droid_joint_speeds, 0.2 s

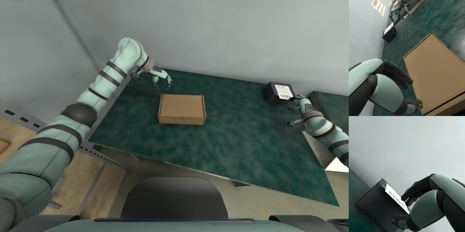R joints 7 69 -14 74 -86 -12 166, 537 -619 863, 67 -15 -73, 71 -16 68, 28, tips 13 19 104, 17 60 105, 4 59 106. L joints 65 27 -28 74 108 -103 -9, 569 57 948, 0 0 -100, -13 99 0, 30, tips 13 -18 104, 18 -61 105, 3 -61 106. Torso joints 234. Base. Head 0 49. Camera 140 -2 1345, 55 0 -83, 0 -100 0

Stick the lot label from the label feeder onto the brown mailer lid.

[0.18, 0.01, -0.23, -0.16, -0.24, -0.09, 0.36, 0.65, 0.000, 0.000, 0.000, 0.000, 0.000, 0.000, 0.000, 0.000, 0.000, -0.01, 0.00, 0.00, 0.02, 0.00, 0.00, 0.01, 0.63, 0.000, 0.000, 0.000, 0.000, 0.000, 0.000, 0.000, 0.000, 0.000, 0.001, 0.000, 0.000, 0.00, 0.00, 0.00]
